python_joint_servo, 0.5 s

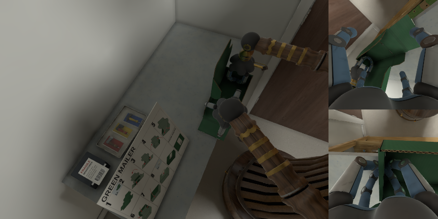R joints -7 4 -6 83 -4 -86 -50, 559 -157 20, 3 -7 -100, 45 89 -5, 9, tips 0 -16 174, 13 3 173, 3 13 172, -12 -5 172. L joints -43 -24 30 114 35 -77 -59, 434 121 126, 16 -46 -87, -25 84 -48, 186, tips 0 103 179, 103 0 179, 0 -103 179, -104 -2 179. Torso joints 654. Base. Camera 274 614 972, 40 -31 -86, -70 -71 -7
right.servo_j([-0.118, 0.069, -0.104, 1.441, -0.066, -1.492, -0.878])
right.gripper.move(0.009)
right.move_thumb(0.000, -0.016, 0.174)
right.move_index(0.013, 0.003, 0.173)
right.move_middle(0.003, 0.013, 0.172)
right.move_ring(-0.012, -0.005, 0.172)
left.servo_j([-0.750, -0.411, 0.518, 1.997, 0.613, -1.341, -1.024])
left.gripper.move(0.186)
left.move_thumb(0.000, 0.103, 0.179)
left.move_index(0.103, 0.000, 0.179)
left.move_middle(0.000, -0.103, 0.179)
left.move_ring(-0.104, -0.002, 0.179)
torso.move(0.654)
base.move(0.000, 0.000, 0.000)

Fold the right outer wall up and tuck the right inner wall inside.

right.servo_j([-0.121, 0.069, -0.107, 1.418, -0.068, -1.474, -0.868])
right.gripper.move(0.000)
right.move_thumb(0.000, 0.001, 0.163)
right.move_index(-0.012, 0.000, 0.155)
right.move_middle(0.000, -0.010, 0.156)
right.move_ring(0.010, 0.000, 0.156)
left.servo_j([-0.751, -0.372, 0.578, 1.918, 0.591, -1.337, -1.097])
left.move_thumb(0.000, 0.102, 0.179)
left.move_index(0.102, 0.000, 0.179)
left.move_middle(0.000, -0.102, 0.179)
left.move_ring(-0.103, 0.000, 0.179)
